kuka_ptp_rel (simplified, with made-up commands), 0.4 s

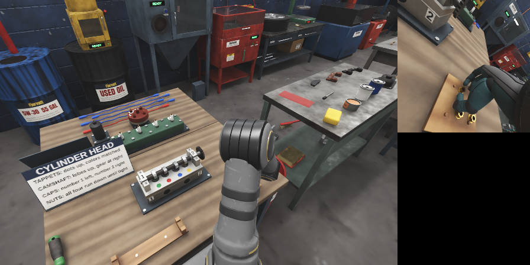R joints 35 31 -28 123 94 38 -125, 326 -309 10, 0 0 -100, 97 -25 0, 12, tips 14 22 90, 14 57 91, 5 37 62. Torso joints 535. Base. Camera 10 112 696, 64 -41 -65, -54 -84 0

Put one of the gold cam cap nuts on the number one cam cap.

GRIP(4.9)
SET_thumb({thumb_x 1.0, thumb_y 5.1, thumb_z 0.0})
SET_index({index_x 1.2, index_y -5.3, index_z 0.6})
